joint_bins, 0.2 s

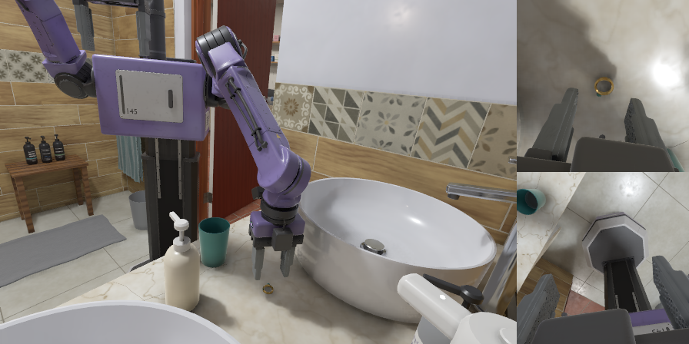R joints 147 4 66 73 109 117 -161, 423 34 448, 0 0 -100, 0 -100 0, 94. L joints 115 -7 -28 75 54 -59 -8, 578 360 53, -1 -1 -100, 17 -99 1, 48. Torso joints 708. Camera 1003 278 413, -94 9 -34, 6 99 8

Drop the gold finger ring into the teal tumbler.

128 127 128 127 128 128 128 255 127 127 127 127 127 128 129 131 128
